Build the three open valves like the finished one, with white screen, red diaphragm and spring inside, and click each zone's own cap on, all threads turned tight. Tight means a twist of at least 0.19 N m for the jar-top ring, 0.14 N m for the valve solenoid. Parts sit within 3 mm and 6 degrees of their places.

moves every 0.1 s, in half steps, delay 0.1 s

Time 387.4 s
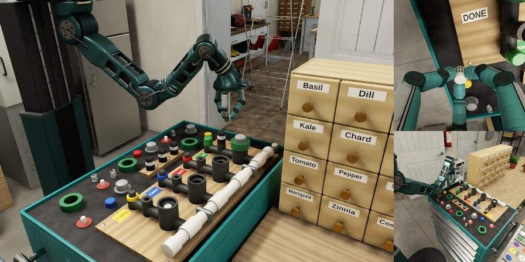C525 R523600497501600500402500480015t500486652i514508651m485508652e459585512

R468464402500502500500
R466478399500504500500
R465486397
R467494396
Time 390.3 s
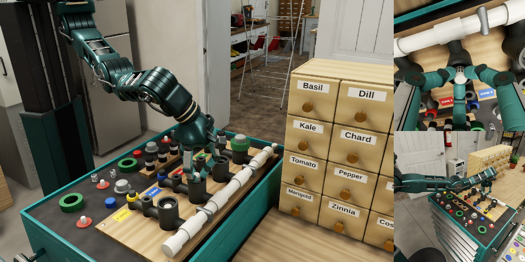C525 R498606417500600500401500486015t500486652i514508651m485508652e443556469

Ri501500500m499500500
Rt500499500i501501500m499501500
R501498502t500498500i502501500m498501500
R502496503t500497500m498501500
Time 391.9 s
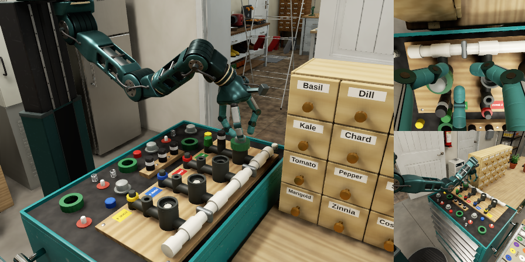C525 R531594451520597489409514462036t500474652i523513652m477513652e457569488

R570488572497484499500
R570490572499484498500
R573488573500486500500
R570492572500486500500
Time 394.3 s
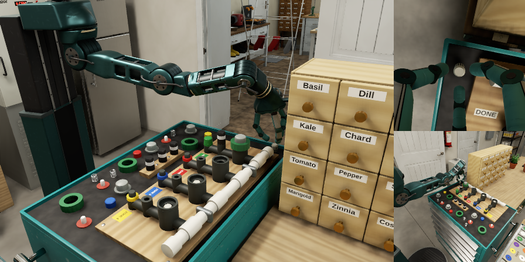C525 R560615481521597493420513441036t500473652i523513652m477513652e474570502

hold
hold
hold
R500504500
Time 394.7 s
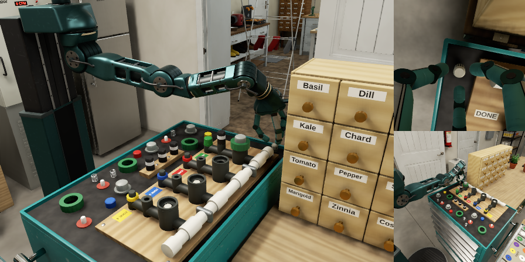C525 R560615481521597493420513441036t500473652i523513652m477513652e474571502

R501518502t500504500i496498500m504498500
R501532502
R498532501t500504500m504498500
R500520500t500504500i496498500m504498500
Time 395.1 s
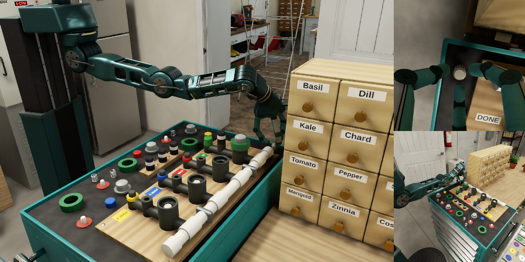C525 R561619482521597493420513441031t500476652i520512652m479512652e474572502

R500508500502502499500t500504500i496498500m504498500
R500502500t500504500i496498500m504498500
R499502498500500500500t500504500i496498500m504497500
R500500500t500504500i496498500m504498500
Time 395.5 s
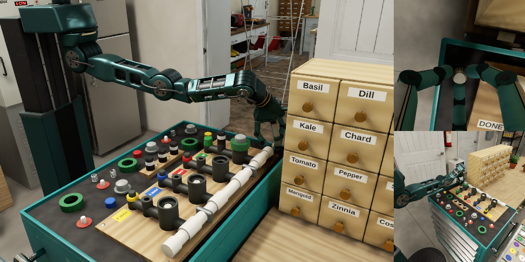C525 R561622482521597493420514442022t500481652i516509652m484510652e474574502

R500494500t500501500i499500500m501499500
R500486500t500504497i493496496m507496496
R496466498t500509495i487493492m513493492
R490446492t500512494i484491490m516491490
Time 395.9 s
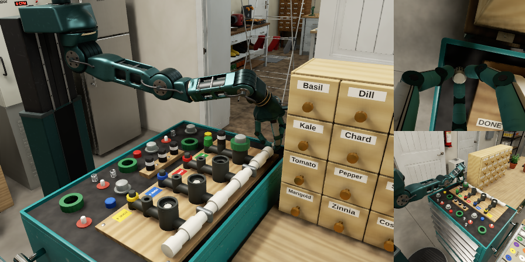C525 R561620482521597493420514442018t500482652i515509653m485509653e474573502

R478430479
R463422466500502500500i486492492
R449430454
R439440446
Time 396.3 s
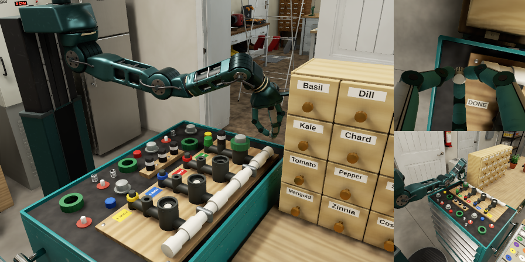C525 R556607477522597493420514442016t500483651i514508651m486508652e473573499

R433454440
R430464439
R428474436
R427480434501502502500
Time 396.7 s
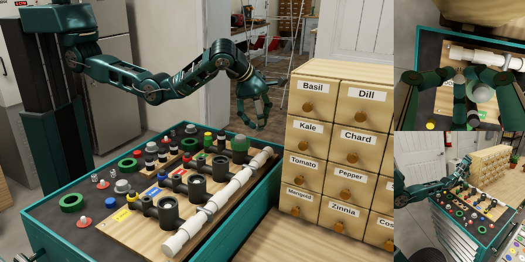C525 R542596465522597493419514443016t500483651i514508651m486508652e467575491

R426488433
R424496434
R425508435
R429520438
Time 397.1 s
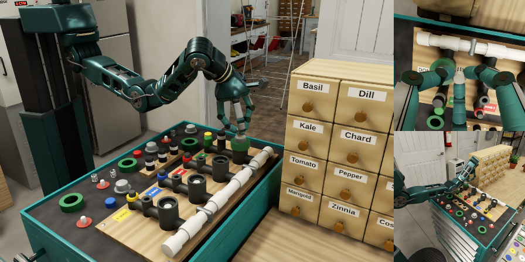C525 R526593451521597493419514443016t500483651i514508651m486508652e459577481

R445534449
R463542466
R481530484
hold
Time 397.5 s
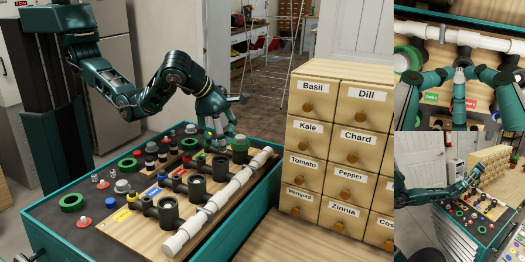C525 R514599440521597493419514443016t500483651i514508651m486508652e451582475

hold
hold
R502510499503502505500
R503522498506502510500
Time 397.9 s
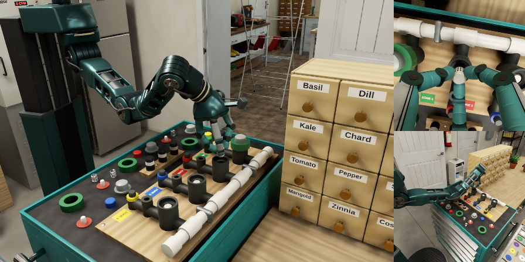C525 R513601439521597493419513443016t500483651i514508651m486508652e451583475

R503524501505500509500
R501522502
hold
R500504500
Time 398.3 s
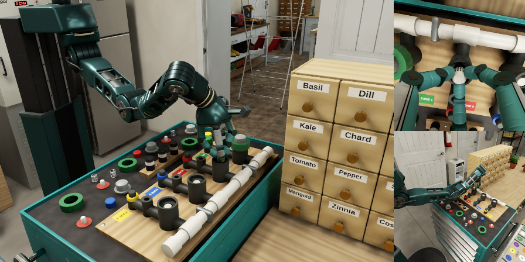C525 R514605439516599496418511444016t500483651i514508651m486508652e451582475

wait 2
Rt500506497i493495496m507495496
R500500500500502500500t500499500i499500500m501500500
Ri501500500m499500500
Rt500499500i501501500m499501500
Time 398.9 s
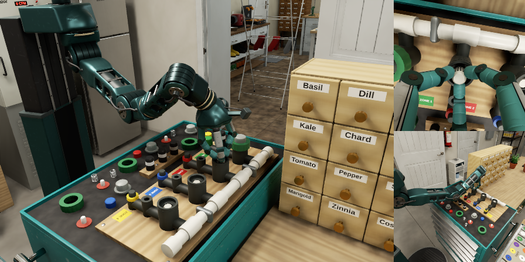C525 R514606439516599496418511445017t500483652i515508652m486508652e451582475

R498498501t500498500i501501500m498501500
Rt500497500i502501500m497502500
R500498500
Rt500499500
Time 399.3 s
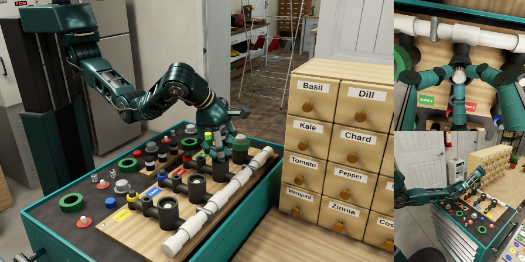C525 R513606439516599496417511445022t500480652i516509652m484509652e451582476

Rt500501500
hold
R500498500
R500492500
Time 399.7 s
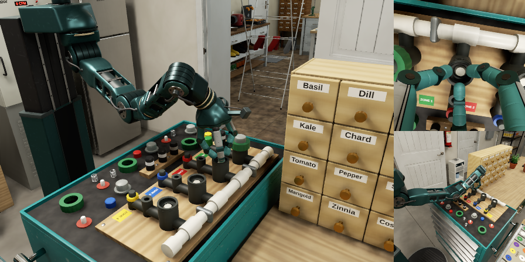C525 R514606439516599496417511445024t500480652i518510652m483510652e451582475

R500482500t500499500i501500500m498501500e500484500
R500470500t500498500i501501500e498472501
R500458500i502501500e500462500
R498456501t500498501m499501501e500462500
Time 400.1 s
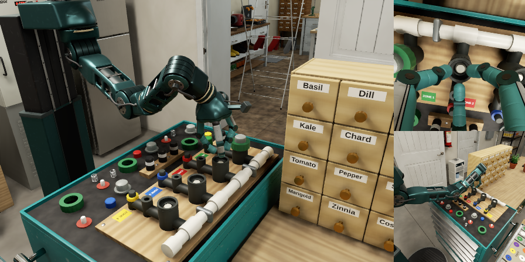C525 R514601439516599496417511445026t500479652i518511652m481511652e452579475

R500460500e500462500
R500466500e498466501
R500464500e500464500
R500464500e498464501
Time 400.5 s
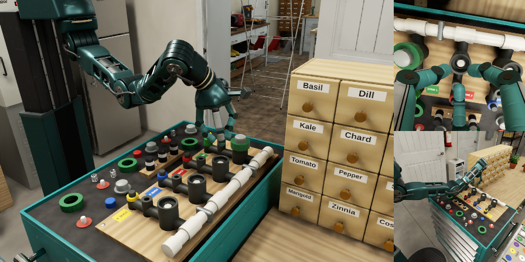C525 R513592439516599496417511445029t500477653i519511652m480511653e452570475

R500460500e500462500
R500466500e500466500
R500470500e499470503
R500466500e499468503
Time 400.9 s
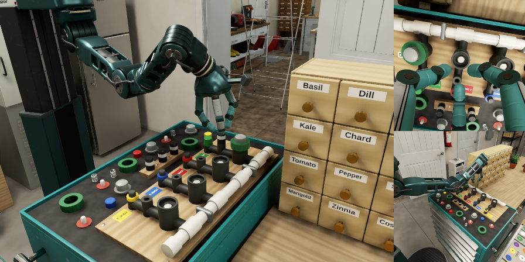C525 R513584439516599496417511445029t500477653i519511652m480511653e452563475

R500466500e498468501
R500468500e498468501
R500466500e499466503
R500462500e498462501
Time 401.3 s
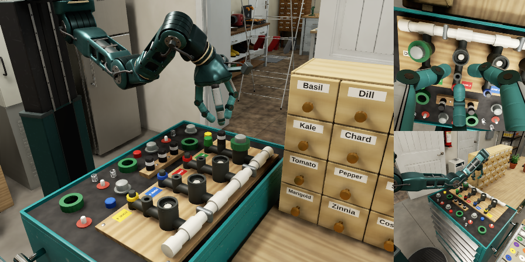C525 R513577439516599496417511445029t500477653i519511652m480511653e452556475

R500460500e498460501
R500460500e499462503
R501464502e499466503
R501472502e499472503
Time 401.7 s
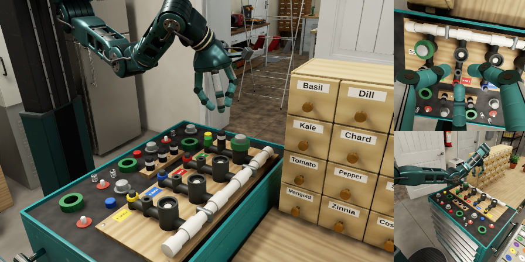C525 R513569439516599496417511445029t500477653i519511652m480511653e452547475

R500486500e498482504
hold
hold
hold
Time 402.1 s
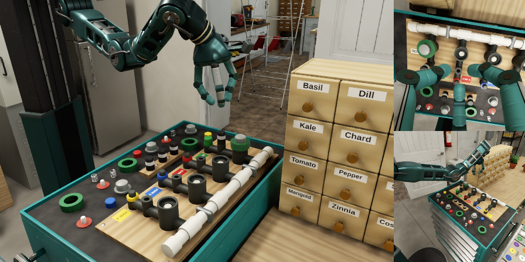C525 R513566439516599496417511445029t500477653i519511652m480511653e451543475

hold
hold
B500500496
B500500486
B500500471
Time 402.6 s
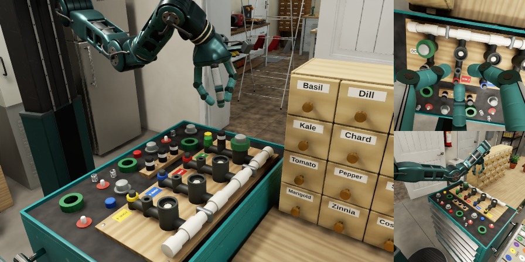C525 R513566438516599496417511445029t500477653i519511652m480511653e451543475

R498498497 B500500457
B500500446
R495500496 B500500437
R496500498500502500500 B500500430
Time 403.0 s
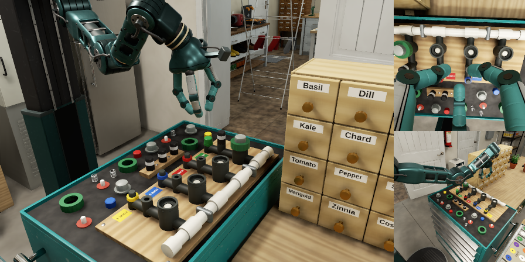C525 R497566421515599494410511457029t500477653i519511652m480511653e443542467

B500500427
B500500425
B500500426
B500500430
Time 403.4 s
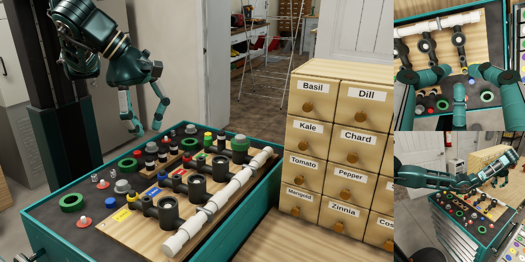C525 R468566398513599490403511478029t500477653i519511652m480511653e425543455

B500500438
B500500447
B500500458
R504500502 B500500471
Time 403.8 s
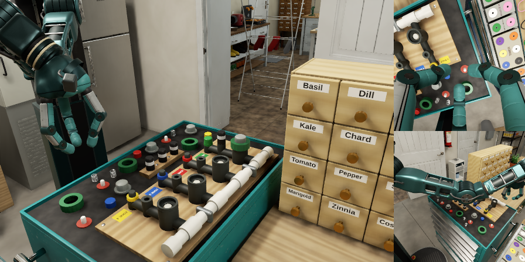C525 R440566384511599488401511496029t500477653i520511652m480511653e408543448

B500500485
R507500503500498500500
hold
hold
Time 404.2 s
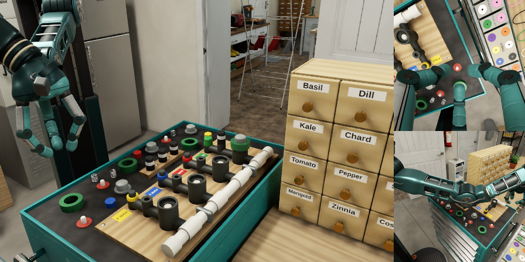C525 R434566382511599488401511499029t500477653i520511652m480511653e402543447

hold
hold
R498502501500502500500t500501500m501500500
R497518511503510501500
R495538519507520503500
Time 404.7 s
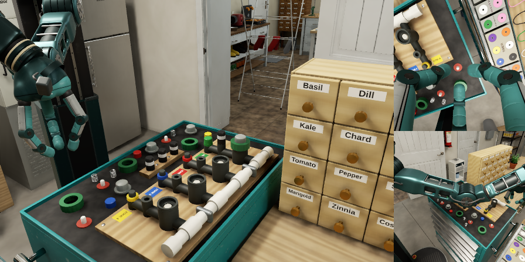C525 R435566383511599488401511500029t500477653i520511652m480511653e403543447

R493562527508524505500
R493578530507524503500
R491588531507524503500
R490590530507524503500
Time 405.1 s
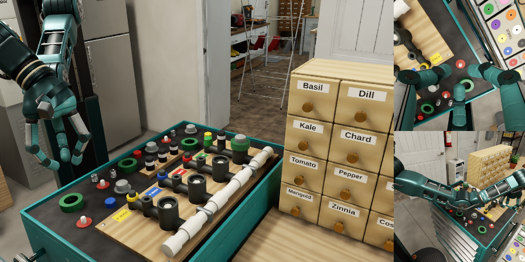C525 R433578388507599491402509516028t500478653i520511652m481511653e403556452

R492590529507524503500
R491590527508524505500
R491590527508524505500
R492588526507526503500
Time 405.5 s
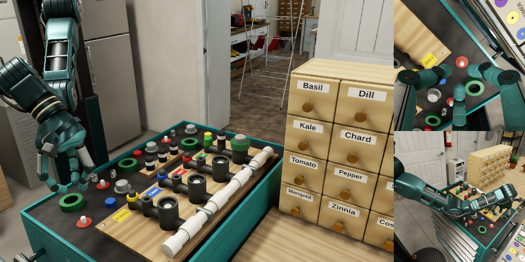C525 R431597394503600495406505534028t500478653i520511652m481511653e402569461

R493578523507526503500
R494562518505522504500
R497536511504514502500
hold
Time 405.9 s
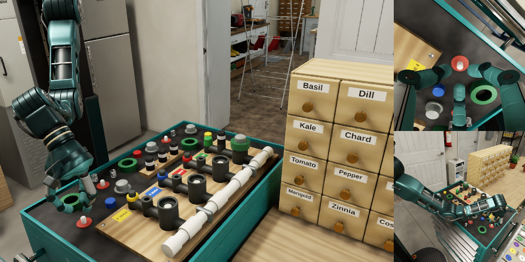C525 R429614399500600500414500550028t500478653i520511652m481511653e402578469

hold
hold
hold
R500520500t500503500i498499501m503498500
R500538500t500505500i497498501m505497500
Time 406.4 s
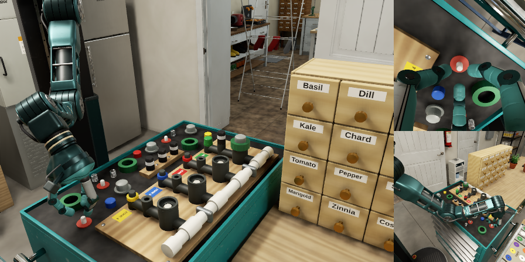C525 R429616399500600501415500552028t500478653i520511652m481511653e402579470

R500536500t500505500i496498500
R502520499t500505500i495497500m505497500
R500510500t500505500i495497500m505497500
Rt500505500i495497500m505497500
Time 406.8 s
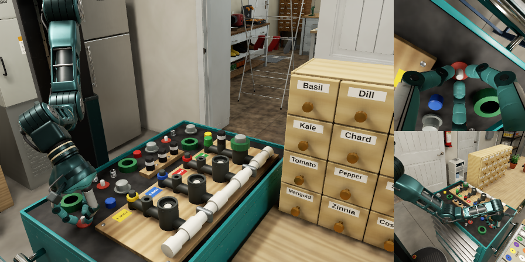C525 R429622399500600501415500552018t500484653i516509653m486508653e402580471

Rt500505500i495497500m505497500
Rt500506500i495497500m505497500
R500496500t500504498i495497497m505497497
R503488501t500508495i489494493m511494493
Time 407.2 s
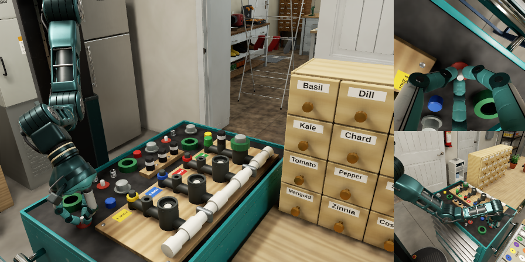C525 R429622399500600500415500552009t500488654i512507654m490506654e402580471

R515470498t500512492i483490488m517490488
R533454496t500513493
R557446493498502501500t500512493
R579446492
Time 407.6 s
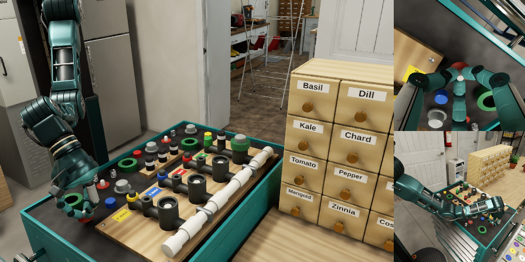C525 R433617399500600501415500552006t500489652i511506652m491505652e404578470

R593452490500502500500
R596460488
R596464488500502500500
R597468490
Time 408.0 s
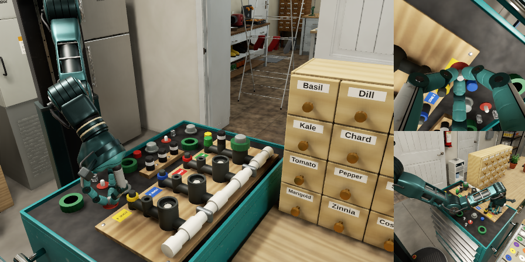C525 R451607397500600500416500554006t500489652i511506652m491505652e414570465

R599472489499502498500
R599478489499504498500
R586492492
R568504492
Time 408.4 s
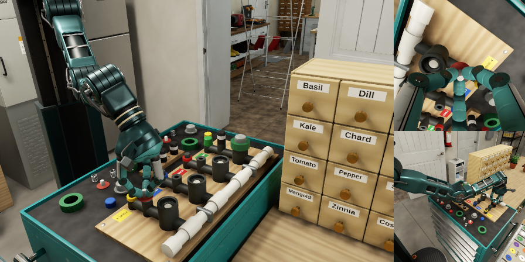C525 R472601395500600500417500555006t500489652i511506652m491505652e427557461

R536506494
R512502497
hold
hold
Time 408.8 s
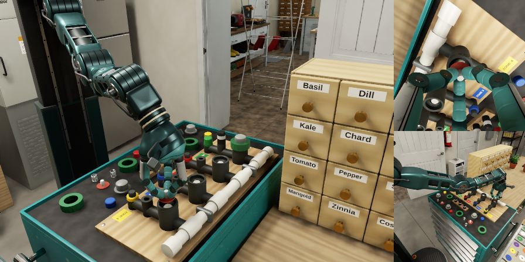C525 R482602394500600500417500556006t500489652i511506652m491505652e432548459

hold
hold
R503506501502500503500
R503512501504500507500
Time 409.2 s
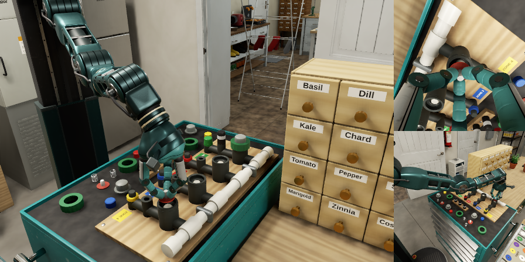C525 R481601393500600500417500556006t500489652i511506652m491505652e432549460

R503516501
R500518500
R498518501
R500516500
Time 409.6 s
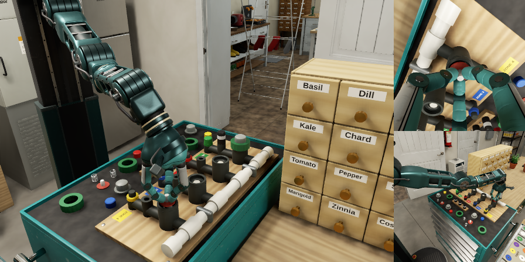C525 R482605394497600502417496555006t500489652i511506652m491505652e434544458

hold
R500502500
hold
hold
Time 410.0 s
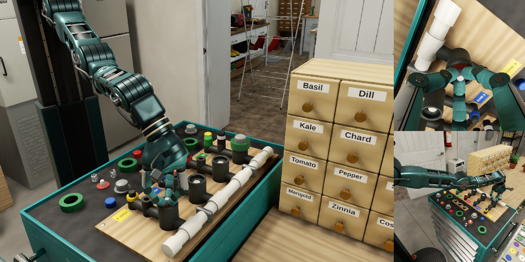C525 R482607394497600502417497556006t500489652i511506652m491505652e434544458

R500500500501502502500t500508496i487493492m512493492
R500500500501504502500t500503499i496497498m504498498
R500500500500502500500t500499500i501500500m499500500
Rt500499500
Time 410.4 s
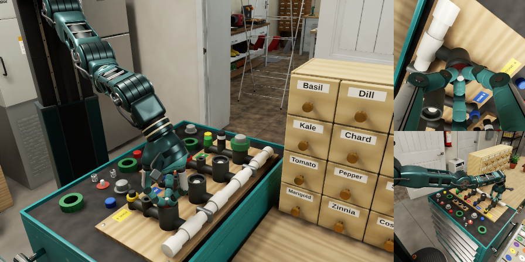C525 R481607394497600502418496557007t500489652i512507653m491505652e434543458

R500500500t500498500i501501500m499501500
R500494500t500498500i502501500m498501500
R494472506t500494500i505503500m494504500
R483450515t500492500i507504500m492505500
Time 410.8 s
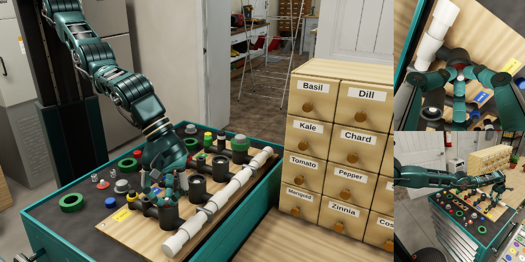C525 R482606394497600502418496557012t500486652i513508653m489507653e434544458

R467454530499498498500i505503500
R451470542i502501500m496502500
R440484551
R429496560
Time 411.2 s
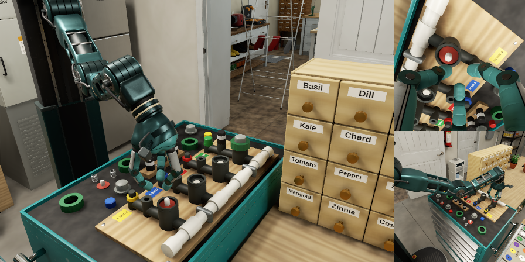C525 R475598399498600501417498556027t500479652i519511653m481511653e429558463

R421512570500498500500
R415524573
R415530573502498499500
R417536572
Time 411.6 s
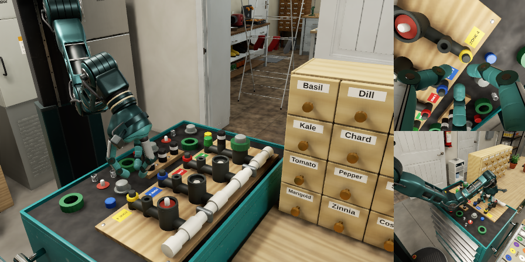C525 R459599413499600500417499555027t500479652i519511653m481511653e419576473

R419542571
R421546570500498500500
R423548566
R434546557500498500500
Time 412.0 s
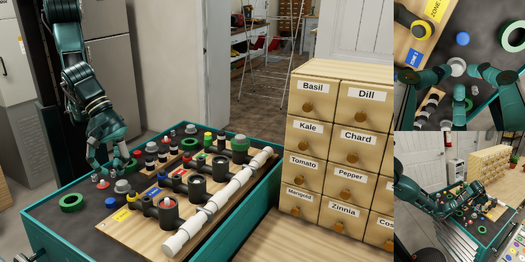C525 R442607428500600500416500555027t500479652i519511653m481511653e407590487

R445542545
R469526526
R491510508
R502502499
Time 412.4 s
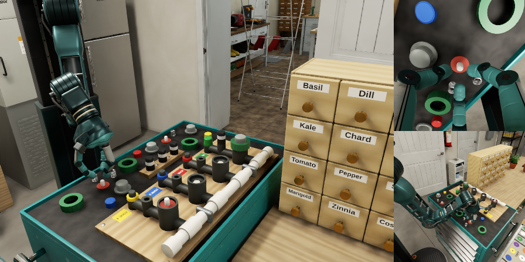C525 R430615438500600499416500554027t500479652i519511653m481511653e400597499

hold
hold
hold
R498520501t500505500i495497500m505497500
